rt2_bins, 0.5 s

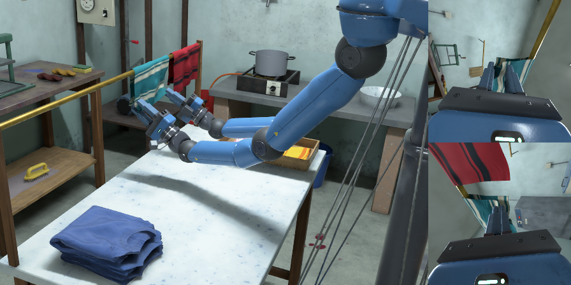R 753 -126 242, 84 15 53, 52 10 -85, 2. L 760 66 243, 84 0 54, -54 0 84, 26. Base. Camera -20 1345 759, 34 -85 -39, -92 -39 5

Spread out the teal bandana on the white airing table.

0 128 128 128 128 128 128 255 128 128 124 128 128 128 241 128 128 128
